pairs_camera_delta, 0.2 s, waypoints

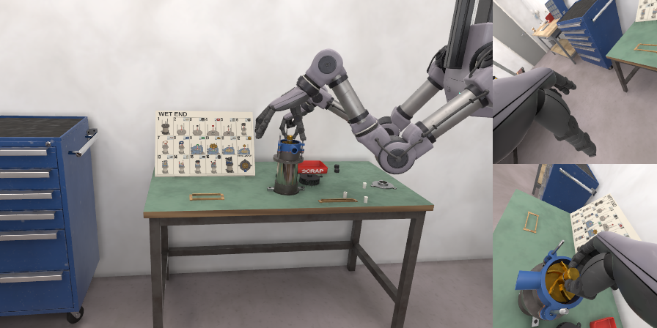R 195 -126 1722, -5 95 29, -94 -14 30, 19, tips 15 30 124, 22 65 125, 5 64 125, -12 41 58, -27 38 53. L 97 -80 1065, -4 95 30, 98 10 -17, 96, tips 15 12 123, 26 -105 124, 5 -106 125, -16 -106 122, -40 -102 103. Base. Camera 653, 4 -95 -30

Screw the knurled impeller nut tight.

R: position x=-1 y=+0 z=+0 rotation rx=-0.9 ry=+27.7 rz=+8.2 grip=-15 thumb thumb_x=+1 thumb_y=+9 thumb_z=-3 index index_x=-1 index_y=-6 index_z=-2 middle middle_x=+0 middle_y=-4 middle_z=-2 ring ring_x=+0 ring_y=+1 ring_z=-1 little little_x=+0 little_y=+0 little_z=+0 | L: position x=+0 y=+0 z=+0 thumb thumb_x=+0 thumb_y=+0 thumb_z=+0 index index_x=+0 index_y=+0 index_z=+0 | base forward=+0 left=+0 turn_left=+0.0
